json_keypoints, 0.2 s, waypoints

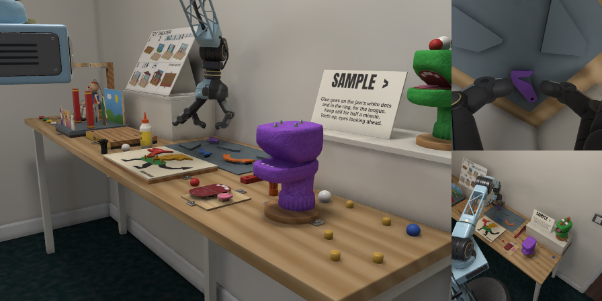R 618 663 63, -5 2 -100, -82 57 5, 34, tips 0 -30 157, 30 124 157, 0 28 160, -30 123 159. Camera 186 -746 313, 32 92 -22, 94 -33 -1
{"arm": {"points": [624.4, 660.6, 182.4, 640.6, 648.0, 61.2, 596.4, 678.8, 64.1], "thumb": [0.0, -29.6, 157.5], "index": [30.3, 124.3, 157.4], "middle": [0.0, 27.7, 160.2], "ring": [-30.3, 123.0, 158.6]}}

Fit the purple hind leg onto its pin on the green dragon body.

{"arm": {"points": [636.1, 682.6, 179.6, 656.7, 675.7, 58.4, 605.0, 693.1, 60.9], "thumb": [0.0, -29.3, 157.6], "index": [30.3, 124.3, 157.5], "middle": [0.0, 27.7, 160.1], "ring": [-30.3, 125.4, 156.2]}}
